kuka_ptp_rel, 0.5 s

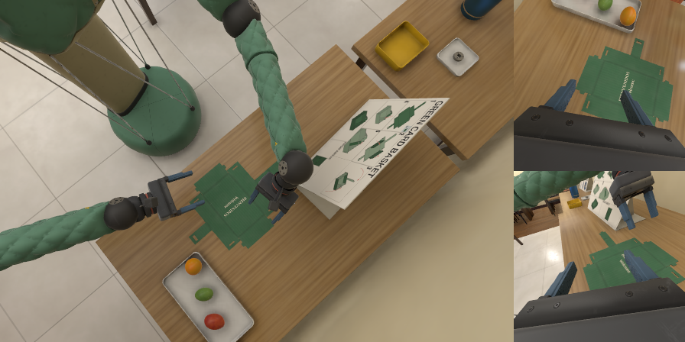R joints 39 74 -71 122 -83 4 -41, 647 -265 913, 56 74 -37, 81 -58 7, 87. L joints 51 4 -51 70 -109 77 -56, 859 -218 890, -8 -62 -78, -98 19 -5, 82. Torso joints 756. Camera 847 -244 1759, -7 14 -99, 87 49 0

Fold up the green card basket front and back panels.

R: PTP_REL {A1 4.44, A2 -7.60, A3 -2.79, A4 -5.77, A5 -3.26, A6 18.88, A7 -1.48}
R: GRIP(82.0)
L: PTP_REL {A1 3.87, A2 -9.89, A3 -2.02, A4 -20.08, A5 4.04, A6 1.40, A7 -13.15}
SET_torso({t1 -1.6})
